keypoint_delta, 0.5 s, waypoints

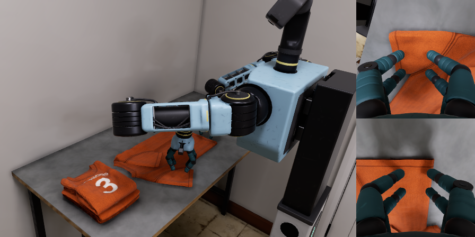R 192 687 1232, -1 100 1, 79 1 -61, 35, tips 18 -25 131, 19 26 131, -19 26 131, -19 -26 131. L 61 682 957, -1 100 0, -99 -1 12, 34, tips 19 25 131, 19 -26 131, -19 -26 131, -19 26 131. Base. Camera 747, 3 45 89, 100 -8 0

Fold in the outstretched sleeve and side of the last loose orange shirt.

R512526491497500503505500497t500500500i500499500m500500500r500500500 L519530493500500498501500501t500500500i500500500m500501500r500499500 B500500500
